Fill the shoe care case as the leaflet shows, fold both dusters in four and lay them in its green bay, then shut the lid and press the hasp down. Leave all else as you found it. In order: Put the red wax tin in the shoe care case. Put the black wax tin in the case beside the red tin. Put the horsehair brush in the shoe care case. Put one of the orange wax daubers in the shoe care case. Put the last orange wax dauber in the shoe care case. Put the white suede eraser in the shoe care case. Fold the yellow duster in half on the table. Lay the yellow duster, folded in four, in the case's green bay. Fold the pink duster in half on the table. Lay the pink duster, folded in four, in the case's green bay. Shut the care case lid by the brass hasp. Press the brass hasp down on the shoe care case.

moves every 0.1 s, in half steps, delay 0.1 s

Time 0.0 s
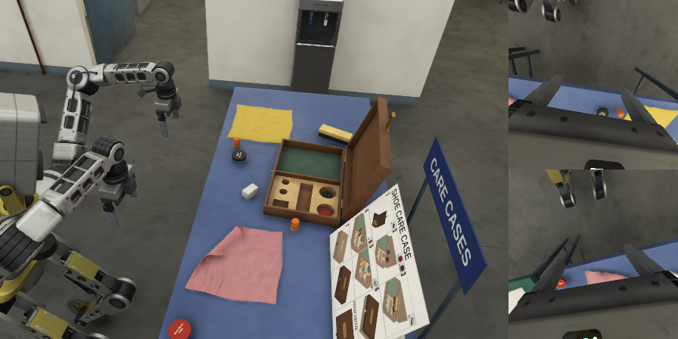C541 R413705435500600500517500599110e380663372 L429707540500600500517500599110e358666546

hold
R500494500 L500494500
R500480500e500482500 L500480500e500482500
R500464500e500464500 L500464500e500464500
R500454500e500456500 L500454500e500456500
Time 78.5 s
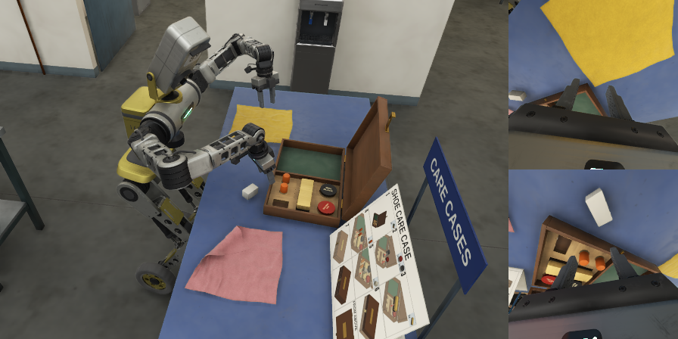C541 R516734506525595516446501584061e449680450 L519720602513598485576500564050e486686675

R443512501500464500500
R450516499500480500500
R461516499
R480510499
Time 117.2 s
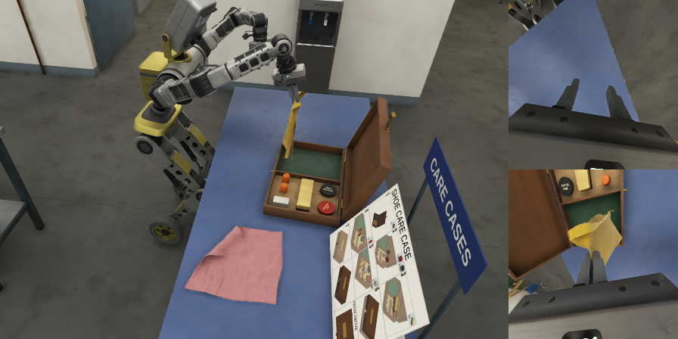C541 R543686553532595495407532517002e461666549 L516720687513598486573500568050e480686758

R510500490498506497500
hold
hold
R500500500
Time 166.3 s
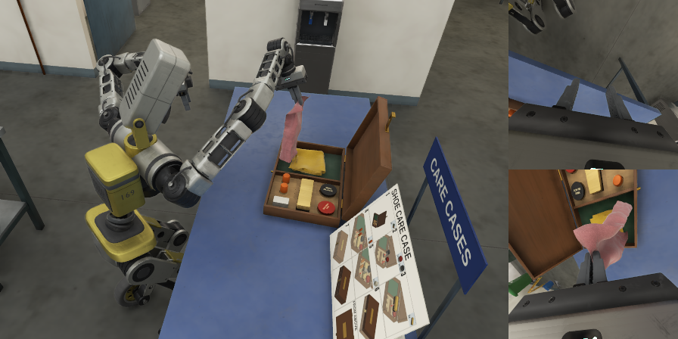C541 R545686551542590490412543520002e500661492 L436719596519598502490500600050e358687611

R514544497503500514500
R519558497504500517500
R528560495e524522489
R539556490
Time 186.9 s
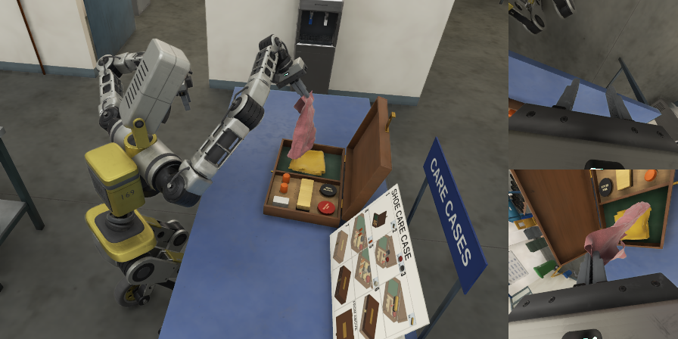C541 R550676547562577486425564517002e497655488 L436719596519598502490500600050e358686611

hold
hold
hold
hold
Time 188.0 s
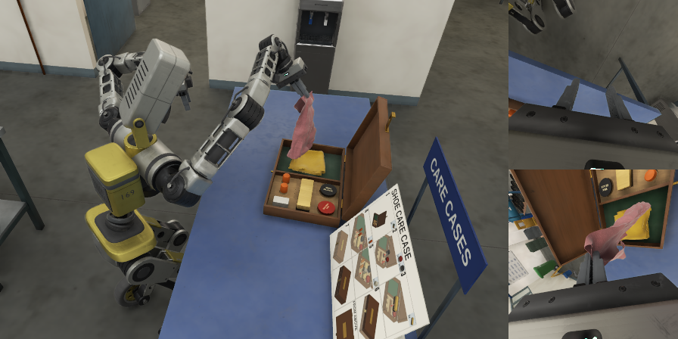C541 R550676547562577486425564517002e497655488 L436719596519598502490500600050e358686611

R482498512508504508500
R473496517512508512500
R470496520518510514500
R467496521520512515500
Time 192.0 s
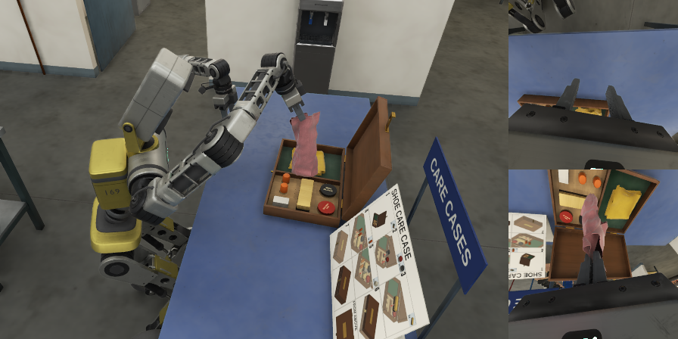C541 R542671502547588509481500598002e481651441 L484719567518598492540500592050e423686618

B500500420
B500500422
B500500425
B500500428
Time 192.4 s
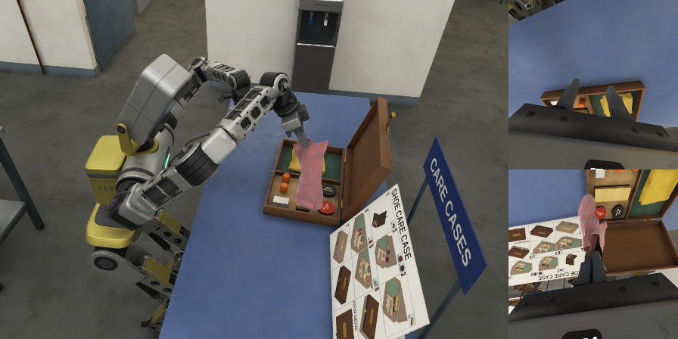C541 R541671468548588498505500600002e467651424 L500719546515598488561500579050e454686610

B500500432
B500500438
B500500444
R499500503 B500500450
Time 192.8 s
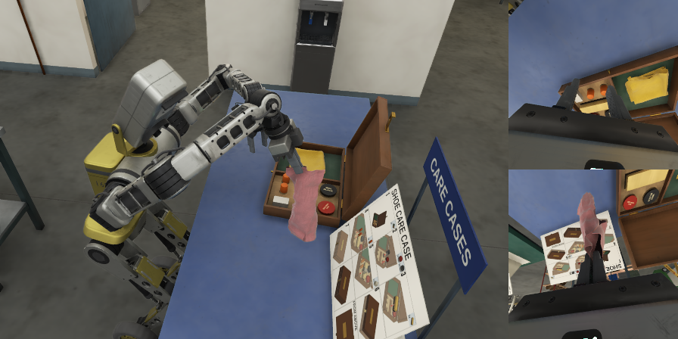C541 R533671440546588488526500597002e451651412 L510719525513598485576500565050e478686597

B500500457
R501500502 B500500465
R501500502 B500500474
B500500482
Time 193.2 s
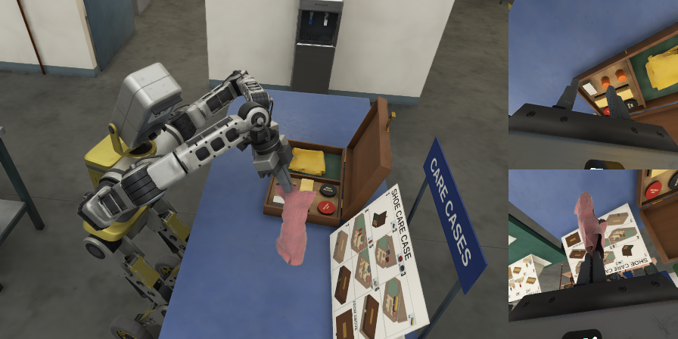C541 R525671424544588481539500592002e440651407 L514719510510598484584500554050e492686586

R500500503 L500500503 B500500490
hold
R501500501
hold
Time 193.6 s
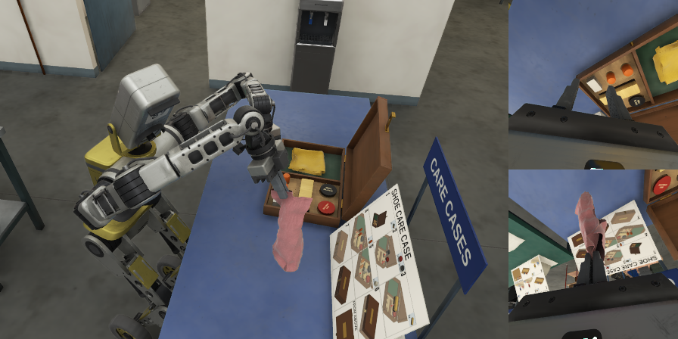C541 R523671420543588480542500591002e437651406 L514719507510598483586500551050e495687583

hold
hold
hold
hold
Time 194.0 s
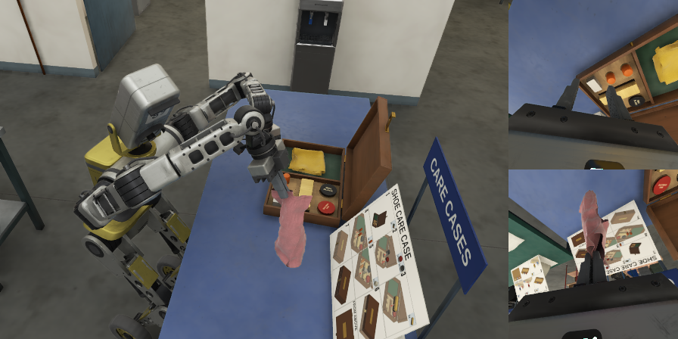C541 R523671420543588480542500591002e438651406 L514719507510598483586500551050e495687584

hold
hold
R500506500
R500514500
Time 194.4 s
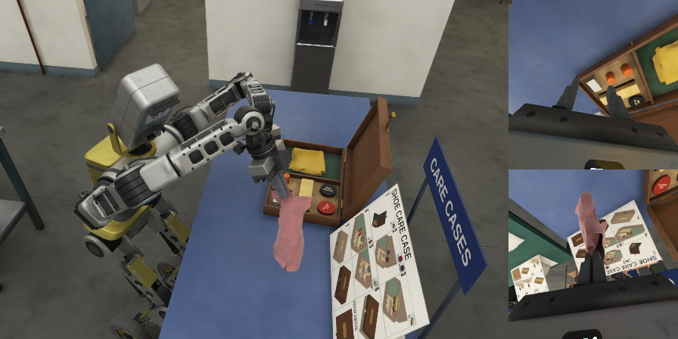C541 R523671420543588480542500591002e438651406 L514719507510598483586500551050e495687584

R500516500
R500516500
R500510500
R500506500
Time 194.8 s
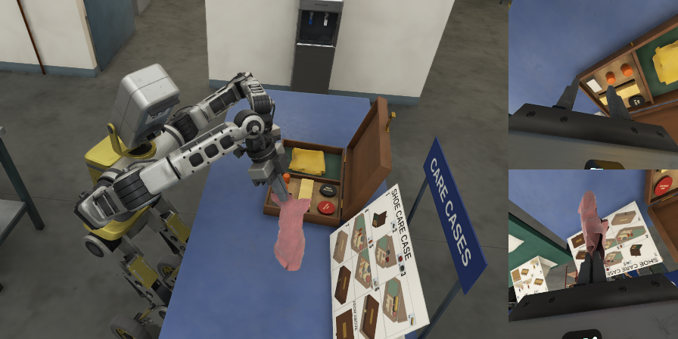C541 R523674420543588480542500591002e437652404 L514719507510598483586500551050e495687584

R500512500501500501500
R501526499503500506500
R501546499502500509500
R500564500504500510500
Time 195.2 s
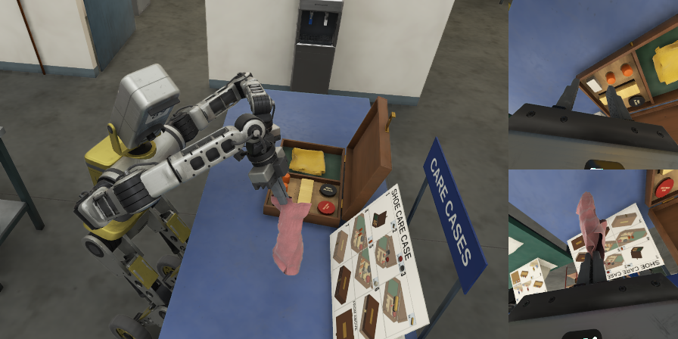C541 R523678420542589481542500591002e438653403 L514719507510598483586500551050e495687584

R494570503505500512500e504518480
R483570508507500510500e500514479
R468566515507500510500e493514474
R458562519505500512500e489512473
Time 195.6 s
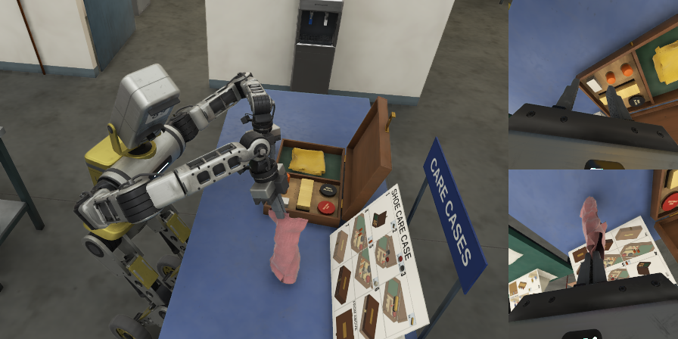C541 R521692421535592484542500591002e439657399 L514719507510598483586500551050e495687584

R452560522504500510500e487508474
R451560523504500510500e486508475
R451558523505500509500
R451558523505500509500
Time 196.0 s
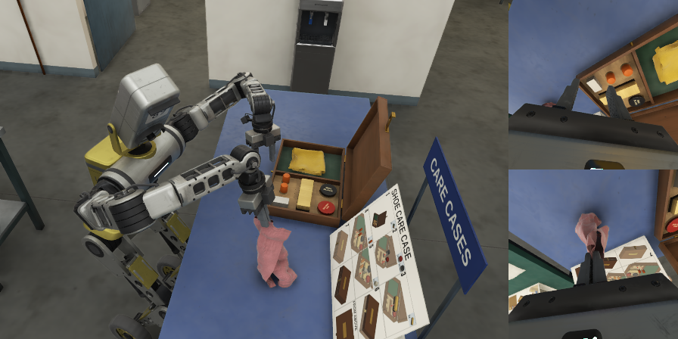C541 R510708426527595487542500591002e436660392 L514719507510598483586500551050e495686584

R451556523505500509500
R449556524504500510500
R449556524502500509500
R448556523504500507500e493506490
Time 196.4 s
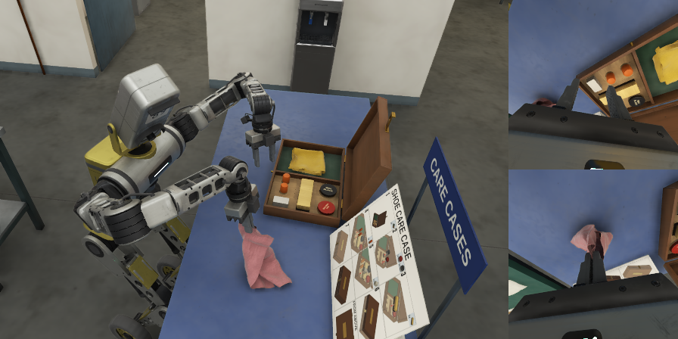C541 R500719431521597490542500591002e435662388 L514719507510598483586500551050e495686584

R448556523505500509500
R449554524504502510500
R452550522504502510500
R452546522507500510500
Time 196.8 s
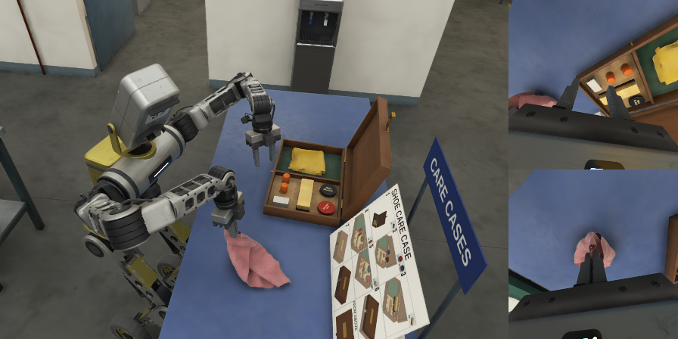C541 R489731436515599493543500590002e434664386 L514719507510598483586500551050e495687584

R454542520507500510500
R457540521505500512500
R458536522505500512500e510508502
R457534521505500512500e507508502
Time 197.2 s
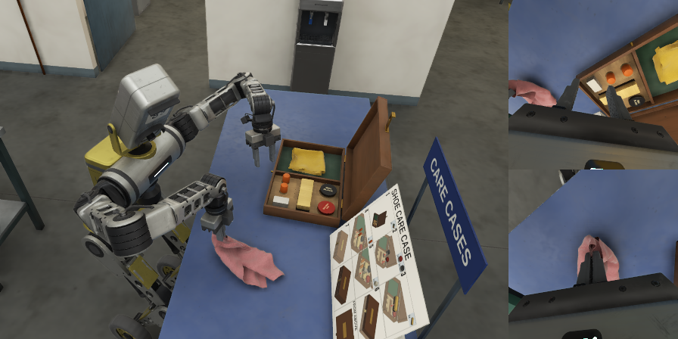C541 R479741441508600497543500590002e435668385 L514719507510598483586500551050e495687584

R465528515504500510500e507510499
R477520510504500507500e506508500
R490510507e503504500
hold
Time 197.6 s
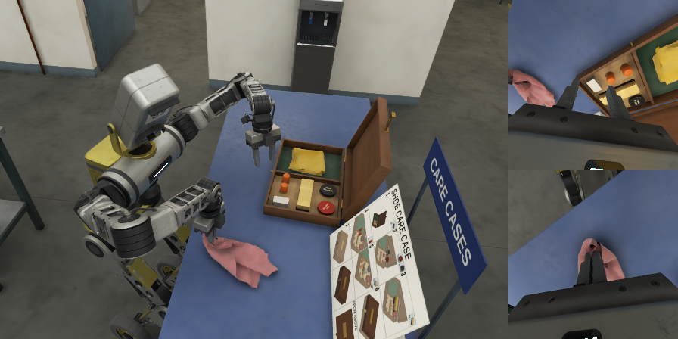C541 R471747444500600500543500590002e437670385 L514719507510598483586500551050e495687584

hold
R500498500
hold
hold
hold
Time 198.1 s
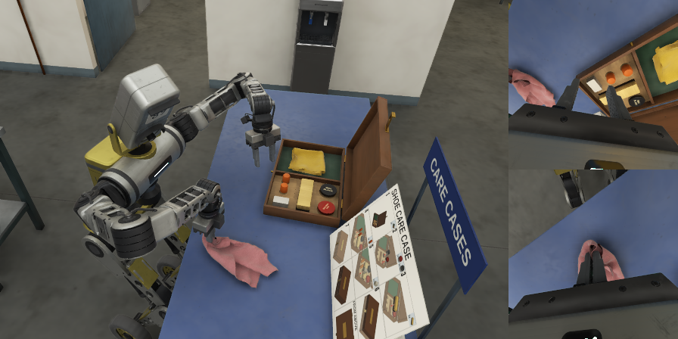C541 R471747445500600500543500591002e437670385 L514719507510598483586500551050e495687584

hold
R493510501
R486520505
R485522508
R485518508499500501528
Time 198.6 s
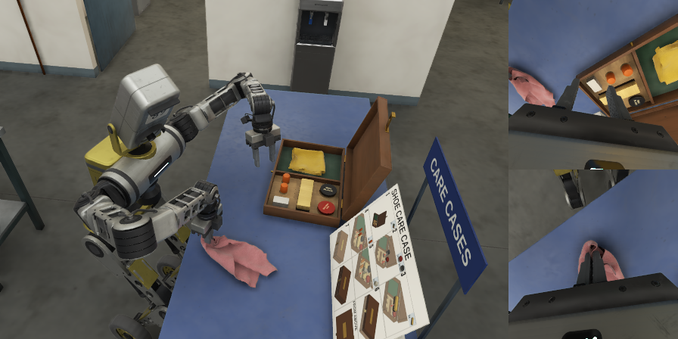C541 R469750445500600500543500590002e437670385 L514719507510598483586500551050e495687584

R490510504
R499504501500500500500
hold
R500500500
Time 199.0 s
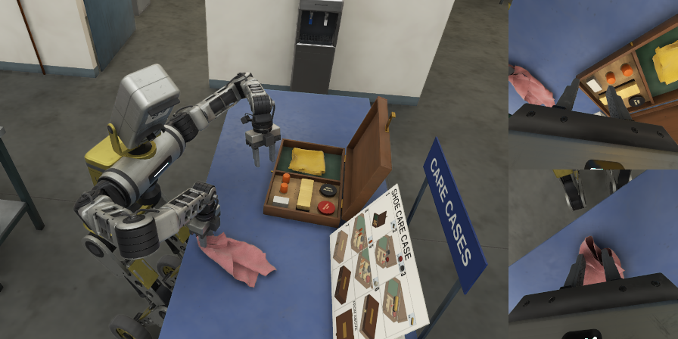C541 R468752446500600500542500591030e439671386 L514719507510598483586500551050e495687584

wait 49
R500498500
R500488500
R501472499
R502452496500496500500
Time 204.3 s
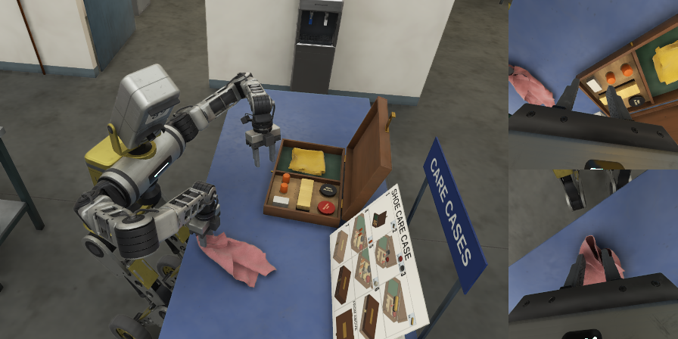C541 R467751446500600500542500591030e438670386 L514719507510598483586500551050e495687584

R500440492499492499500
R501446477499482496500
R503460465499472496500
R503472459499466496500e462502473
